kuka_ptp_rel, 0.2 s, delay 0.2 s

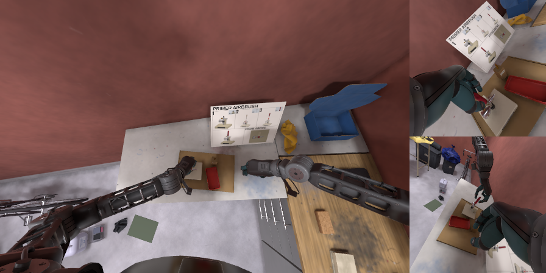R joints 75 70 -117 122 91 -28 -45, 329 -191 271, 0 1 -100, 12 99 1, 21, tips 15 29 124, 23 65 125, 6 65 125, -10 40 66. L joints 5 41 -61 115 -6 -56 54, 341 96 166, 0 0 -100, -94 34 0, 23, tips 15 -28 125, 24 -66 125, 6 -66 125, -10 -41 64. Torso joints 731. Base. Head 6 69. Camera 216 6 970, 36 4 -93, 11 -99 0

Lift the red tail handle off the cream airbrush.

R: PTP_REL {A1 -0.02, A2 0.08, A3 -0.04, A4 0.07, A5 -0.06, A6 0.00, A7 0.02}
R: GRIP(21.1)
L: PTP_REL {A1 12.52, A2 1.46, A3 -11.25, A4 -3.05, A5 19.61, A6 7.02, A7 -21.28}
L: GRIP(22.2)
